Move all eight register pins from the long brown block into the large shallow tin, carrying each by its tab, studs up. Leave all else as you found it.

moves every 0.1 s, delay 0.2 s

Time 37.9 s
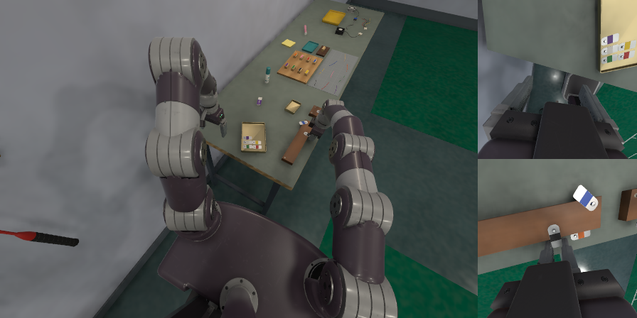C560 R592681388504598518554483583019e574602314 L473659379500600500589500455094e472552331

hold
R500488499
R498478499
R486479499500496499500
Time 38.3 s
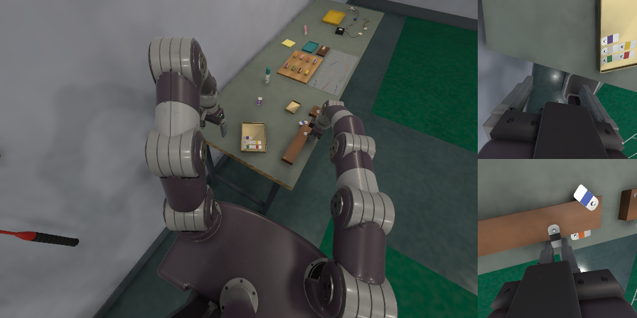C560 R592681388504598519554482582019e574601314 L474659379500600500589500455094e472552331

R473485499499492499500
R462489499499490499500
R456491499499490499500
R453494498500490498500
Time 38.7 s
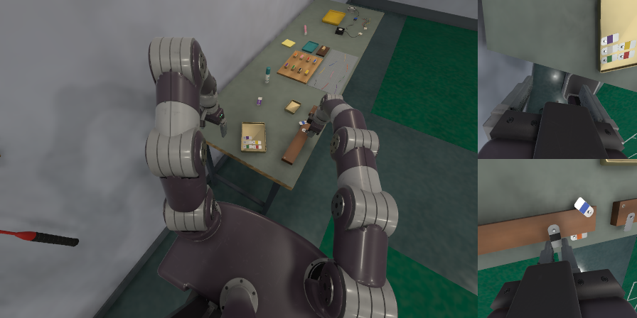C560 R586674388504598519549482585019e571594314 L473659379500600500589500455094e472552331

R453497498500489498500
R454498498500489499500
R454499498500489499500
R453501499499489499500
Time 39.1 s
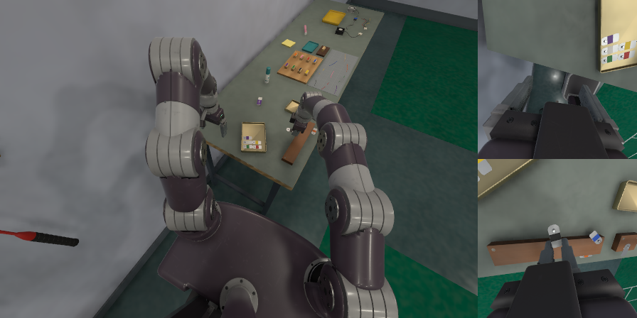C560 R566671388504598519534481592019e560589313 L474659379500600500589500455094e473552331

R452502499499490499500
R453505498500490499500
R456508498500490499500
R465509498500491499500
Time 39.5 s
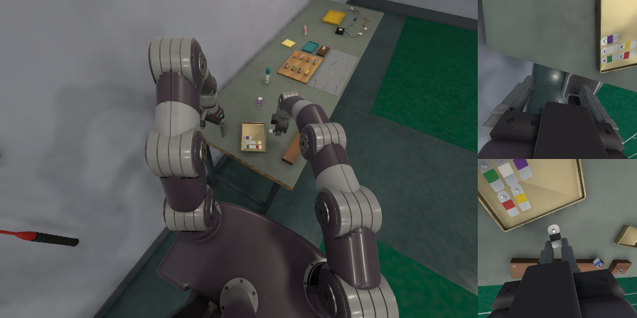C560 R545672388504598518519481596019e549591313 L474659379500600500589500455094e473552331

R476508498500493499500
R488505499501496500500
R496502499
R500501499
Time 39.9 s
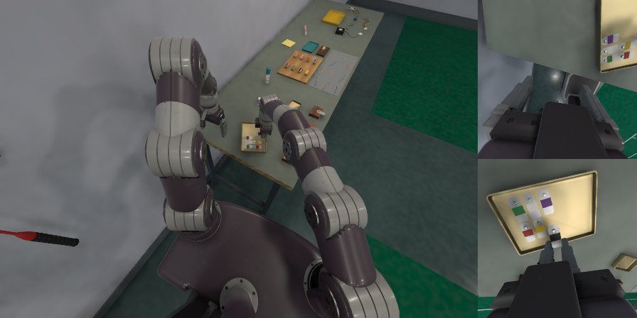C560 R530676388504598518505481598019e541596314 L474659379500600500589500455094e473552330

hold
hold
hold
R501507499500499501500
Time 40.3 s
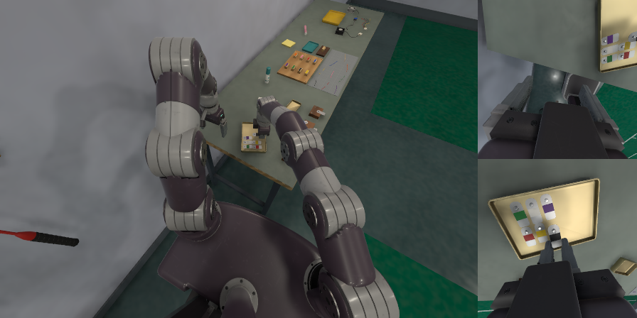C560 R529677388503598519504481598019e540597314 L474659379500600500589500455094e473552331

R502514500500499502500
R502512500
R501507499500500501506
hold
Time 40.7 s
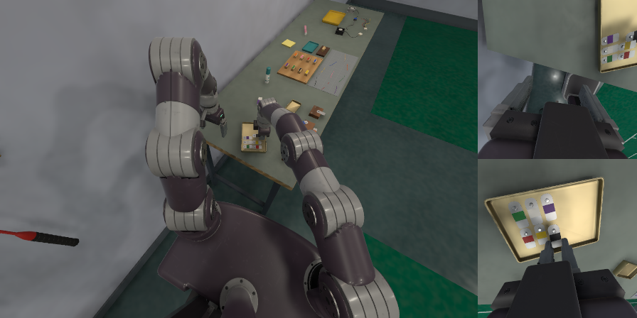C560 R529680388501598519504481598019e541599314 L474659379500600500589500455094e473552331

hold
hold
hold
hold
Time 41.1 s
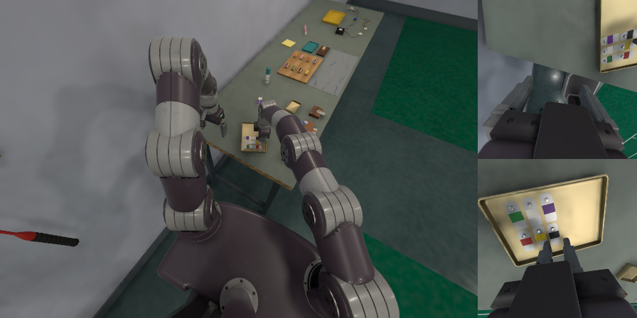C560 R529682388501598519504481598025e541601314 L474659379500600500589500455094e473552331

R500490499
R503481500501500500500
R515478505504502499500
R529482511507505499475
R540487517508506500500
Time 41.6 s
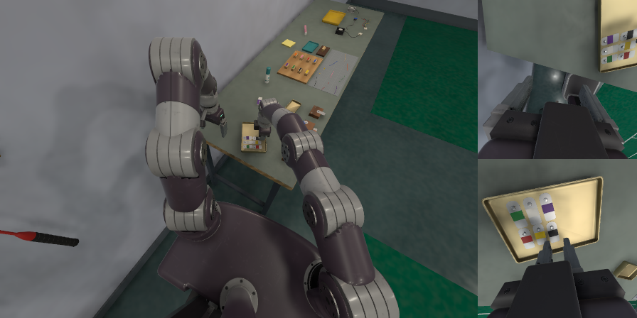C560 R530678389501598519504481598025e542598314 L474659379500600500589500455094e473552330

R546490519509506500500
R549493520510506500500
R550496520510506499500
R550498521510506499500
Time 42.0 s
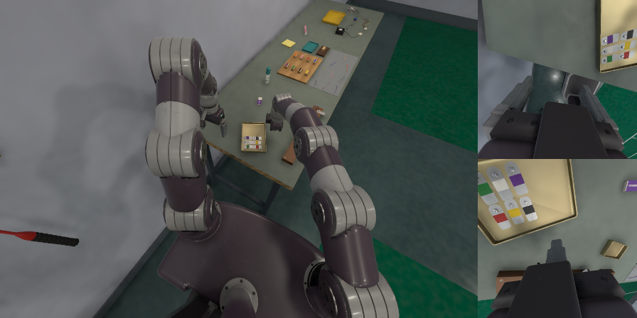C560 R545673396503595530512470595000e549593314 L474659379500600500589500455094e473552331

R549498521510505500500
R549501520510505501500
R548503519510506501500
R538503515509505500500
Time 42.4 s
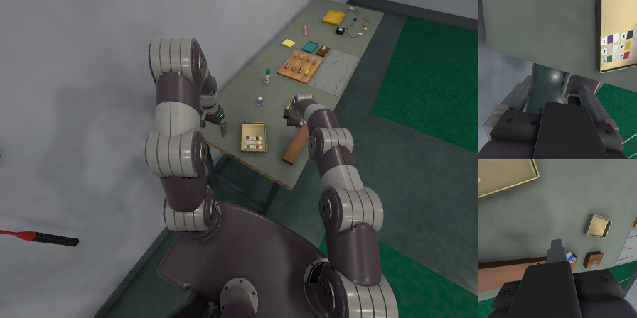C560 R566672405506590543519457588000e560597315 L474659379500600500589500455094e473552331

R526503511508503500500
R513502506505502500500
hold
R500500499
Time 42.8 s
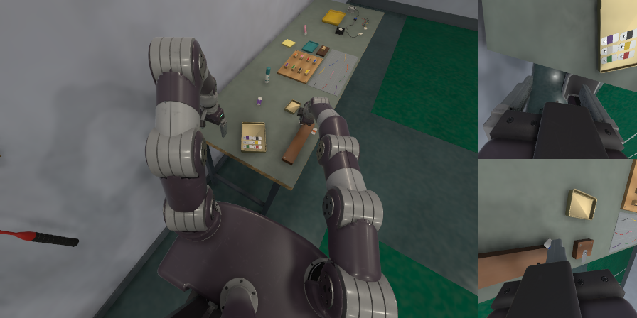C560 R582674412508584553525447581000e568606316 L473659379500600500589500455094e472552330

hold
hold
hold
R500500499
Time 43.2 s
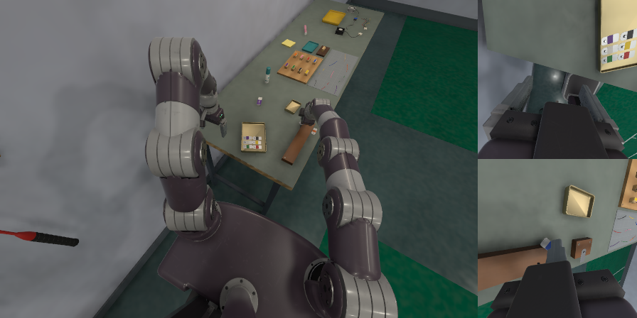C560 R584674413509584554526446580000e568607316 L474659379500600500589500455094e472552330

R499502499
R499506498
R500508498
R501508498
R500506498
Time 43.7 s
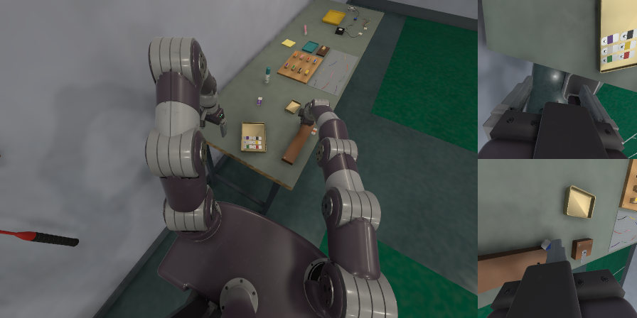C560 R583676413509584554526446580000e568609316 L474659379500600500589500455094e473552330

R500503498
hold
hold
R498502495498500501500
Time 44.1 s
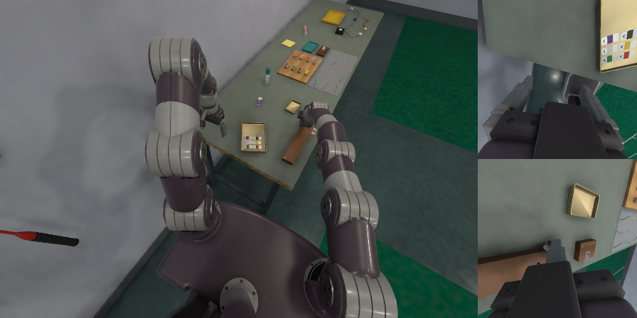C560 R584678413509583554526445580000e568611316 L474659380500600500589500455094e473552331

R497502491496500501500
R494502485493500502500
R492502481490500502500
R492503481489500502500
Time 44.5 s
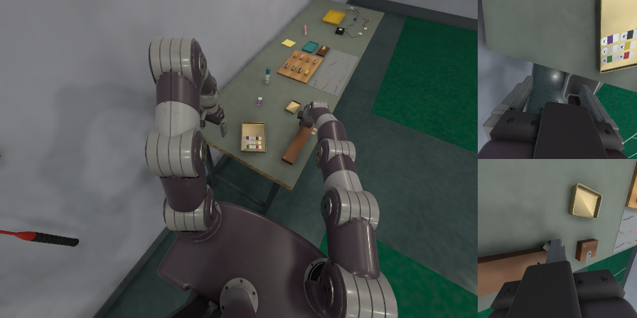C560 R582678411508586550526450582000e568609316 L474660379500600500589500455094e472552331

R493503481490500503500
R493502481491500503500
R492502480491499503500
R492502480491499503500
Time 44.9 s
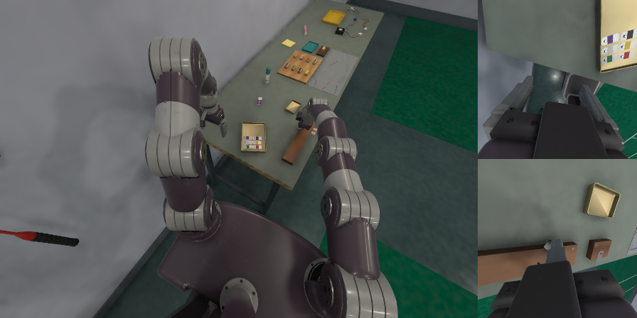C560 R579678405506592539527461588000e567607316 L474659379500600500589500455094e473552331

R492502480492500503500
R492502480493500502500
R492502480493500502500
R492502480493500502500
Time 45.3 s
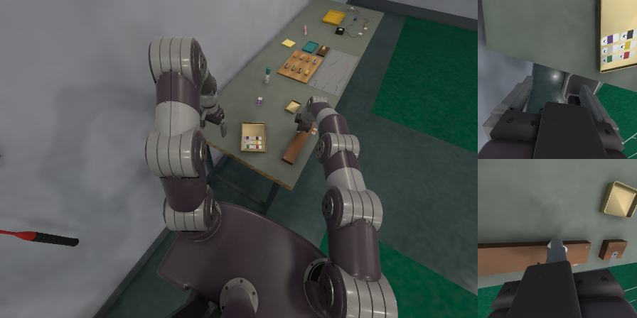C560 R576679396502596527528473592000e566602316 L474659379500600500589500455094e473552331

R492502480493500502500
R492501481494500502500
R492501482494500502500
R492501481494500502500
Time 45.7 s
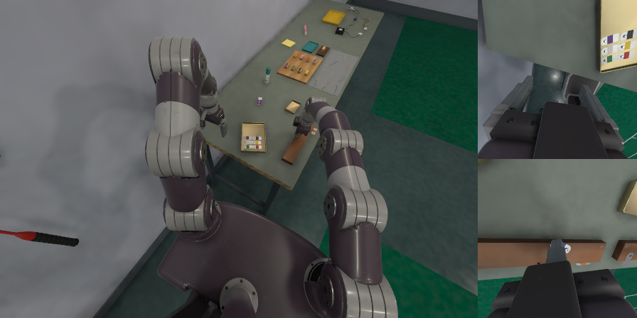C560 R573679390500598520528481594000e565598315 L474659379500600500589500455094e473552331

R492501481494500502500
R493501482495500502500
R494500485496500502500
R496498490
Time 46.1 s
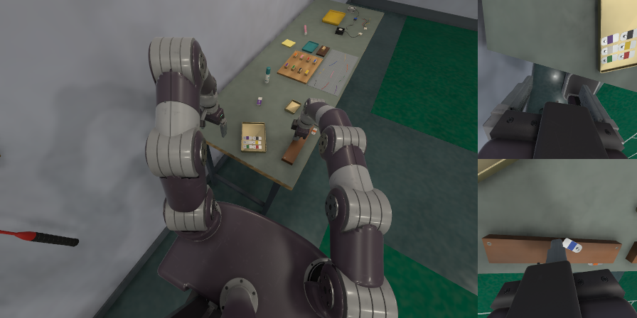C560 R569679383498599512528489595000e564594314 L474659379500600500589500455094e473552331

R499495496
R501492499
R501492500500501501511
R499494500500505504500
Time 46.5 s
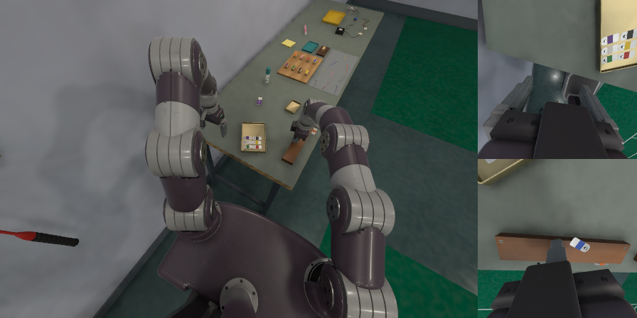C560 R568678380497600509528492596000e564591313 L474659379500600500589500455094e473552331

R498496500500510506500
R499497500500513508500
R499497500500513509500
R498497500500511508500
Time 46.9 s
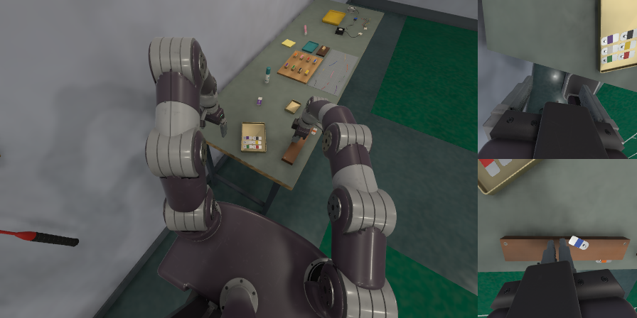C560 R567676381491599510538494592011e565590313 L474659379500600500589500455094e473552331

R499497500500508506500
R499499500500505503500
hold
R500500498
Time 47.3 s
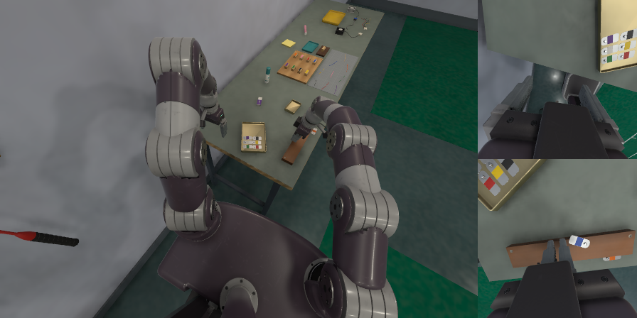C560 R567675381483598511552499585011e567591313 L474659379500600500589500455094e473552331

hold
hold
hold
R503499502502488494500
R505499505504476487500
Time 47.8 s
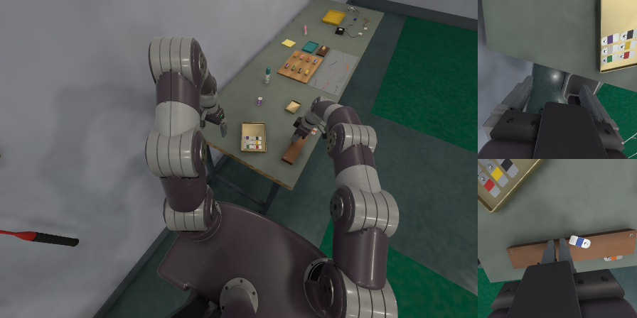C560 R567676381483598512553499585011e568591313 L474659379500600500589500455094e473552331

R506498507505471484500
R507498508504469483500
R508498509502468482500
R508499509501468481500
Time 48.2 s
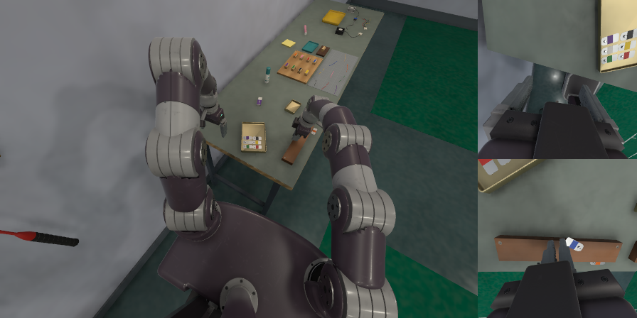C560 R568676383494599513526489596011e565591313 L474659379500600500589500455094e473552330

R508499509499469481500
R508498509497470481500
R506499506497474483500
R504499504497480487500
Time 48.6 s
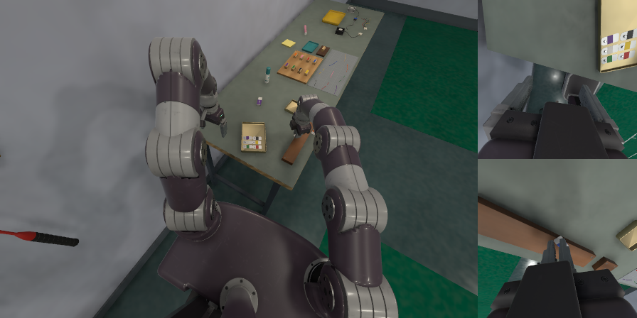C560 R572676388517597516470490595011e559596315 L474659379500600500589500455094e473552331

R503500501498489493500
R502501500
hold
hold
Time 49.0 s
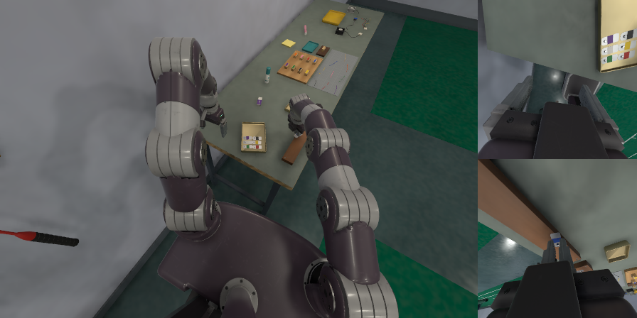C560 R574676390528595517447500585011e557598316 L474659379500600500589500455094e473552330

hold
R501500499501500499500
R501502499
R500502499
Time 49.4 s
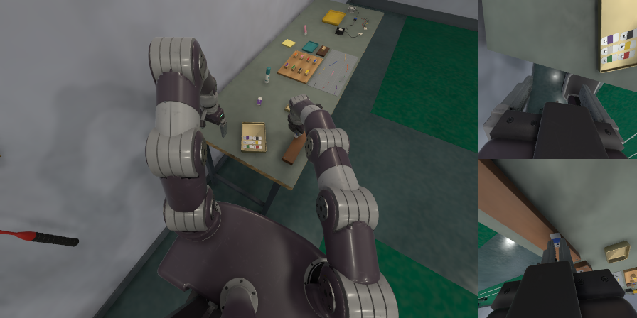C560 R574676390528594517447500585011e557598316 L474659379500600500589500455094e473552331

R500501499
R500503499
R500505498
hold
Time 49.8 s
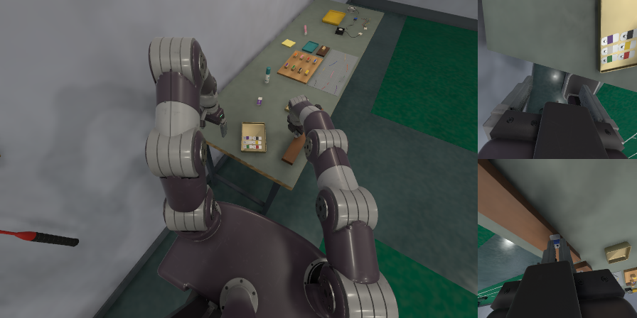C560 R574677391529594518447500585011e557599316 L474659379500600500589500455094e473552330

hold
R499502495499500502500
R497502491498500504500
R495503486496500506500
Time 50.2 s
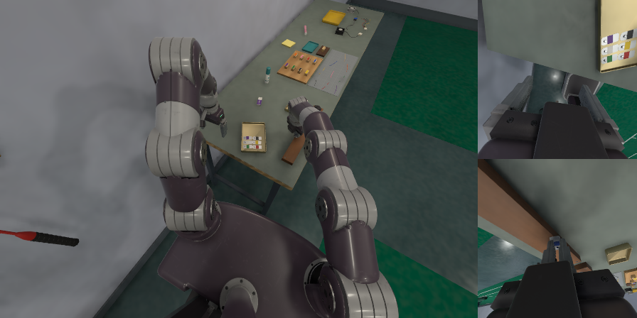C560 R574678391528594518447500585011e557600316 L474659379500600500589500455094e473552331

R493503483495500508500
R493503482494500508500
R492503481494501508500
R492503481495505507500
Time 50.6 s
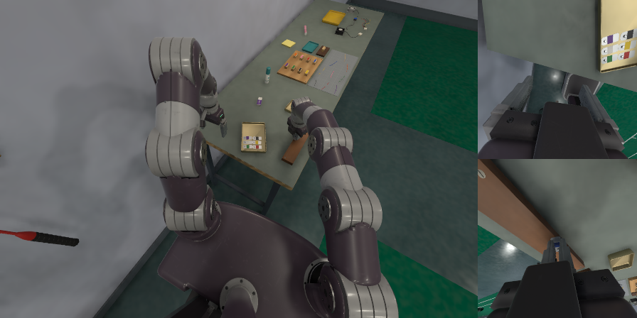C560 R571679385518598512447499585011e559595315 L474659379500600500589500455094e473552331

R491503481496509507500
R491503481496514507500
R491503482496517507500
R492503483497518506500
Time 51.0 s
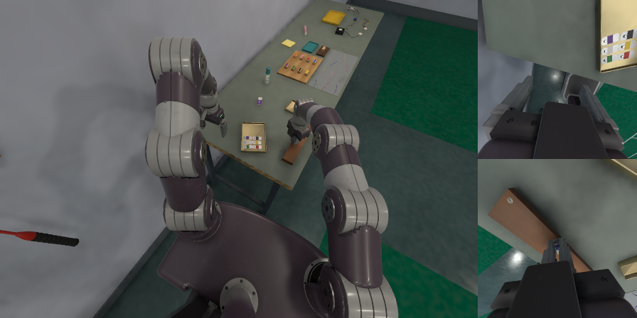C560 R568679379510599506455499589011e559592314 L474659380500600500589500455094e473552331

R493503485498518505500
R495502489499519503500
R498502493499519501500
R498502496499519500500
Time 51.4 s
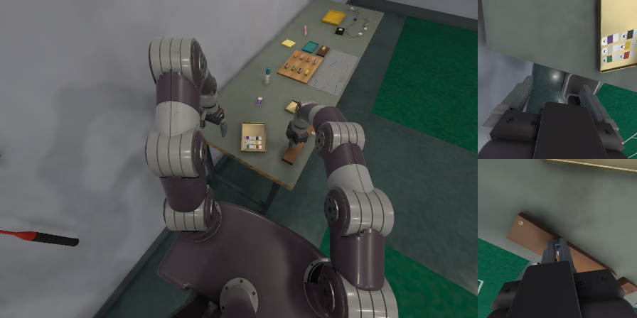C560 R564679374503600502480499598011e560589313 L474659380500600500589500455094e473552331

R498502497499520500500
R499502497500520500500
R499502498500519500500
R499502498500519500500
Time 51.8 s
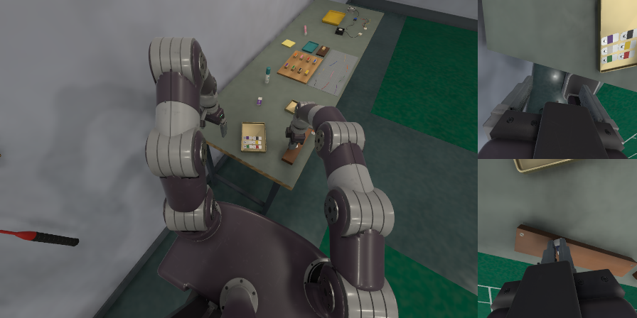C560 R563679372503600500509500600011e559588313 L474659380500600500589500455094e473552331

R499502498500520500500
R499502498500520500500
R498502498500520500500
R498502498500519500500
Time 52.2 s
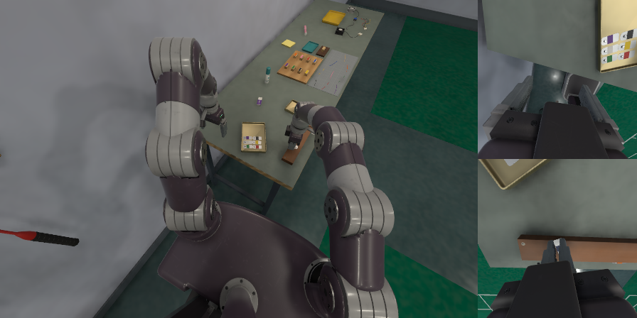C560 R563680372503600499541499591011e559588313 L474659380500600500589500455094e473552331

R498502498500518501500
R496502500500513501500
R494501502500506500500
R495498502
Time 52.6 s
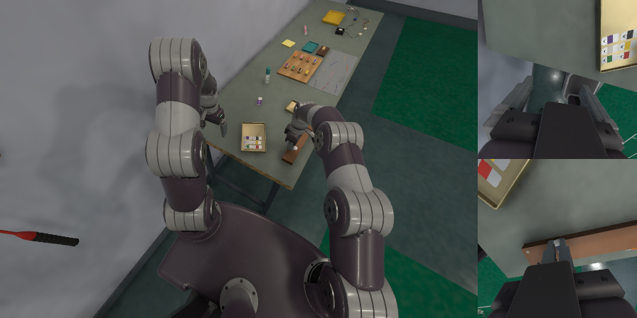C560 R562680372502600499562500579011e559589313 L474659380500600500589500455094e473552331

R498495501
R500492500
R500492499501500500515
R496494502502497501500
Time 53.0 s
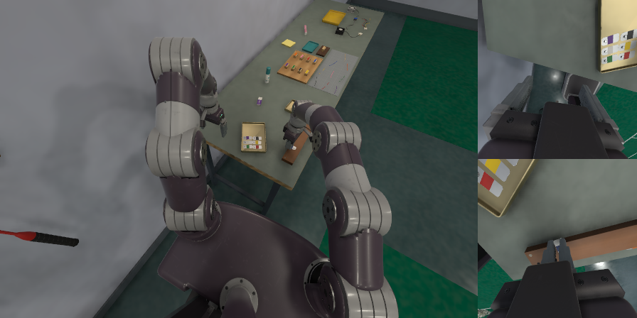C560 R560678373502600499563500578011e558589313 L474659379500600500589500455094e473552330

R492496505502495501500
R491497506502495501500
R493498504502495501500
R497499502
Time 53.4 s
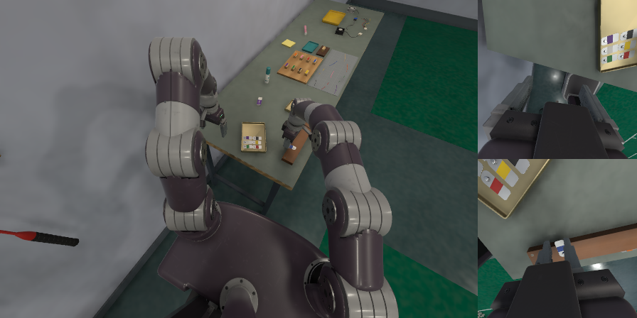C560 R558677374501600501559499581026e557588313 L474659379500600500589500455094e473552331

R499501500
hold
hold
hold
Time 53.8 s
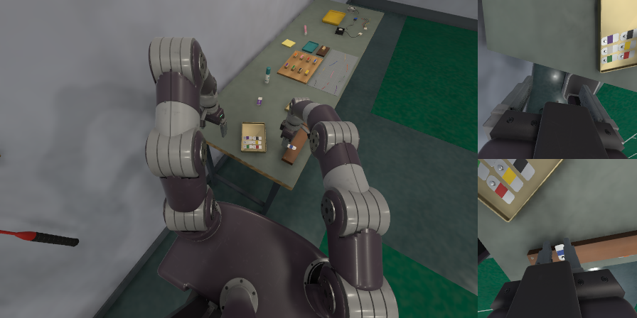C560 R557677376500600502556498583026e556588313 L474659379500600500589500455094e473552331

R508499495499496500485
R514499492498493499500
R515500492498493499500
R512501493499495499500
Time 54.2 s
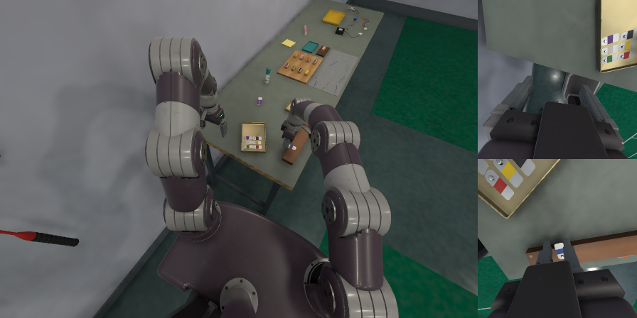C560 R559677374501600501552499586011e558588313 L474659379500600500589500455094e473552331

R506503496499497499500
R502504498
R500505499
R500505499
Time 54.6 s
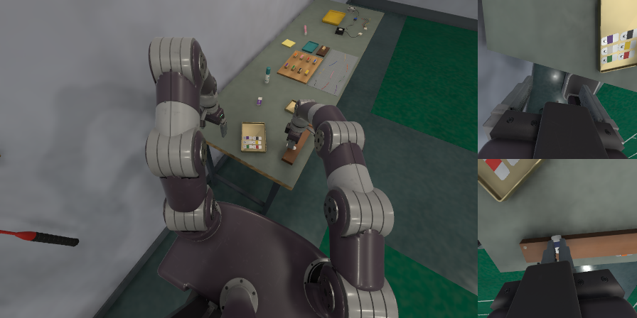C560 R562678373502600499547500588011e559588313 L474659379500600500589500455094e473552331

R500503498
hold
hold
R499502499500502500500
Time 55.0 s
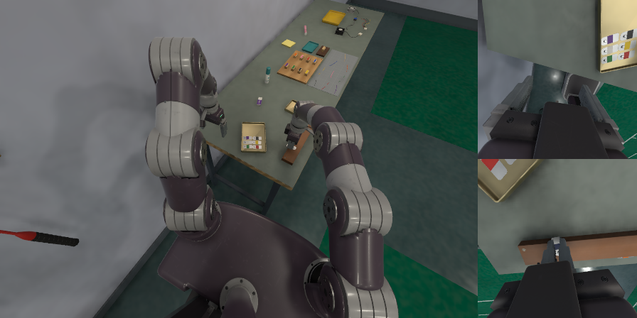C560 R562680373502600500547499588011e559589313 L474659380500600500589500455094e473552331

R497501500500505500500
R496501502501506500500
R495501502501507500500
R497499501
R499496500
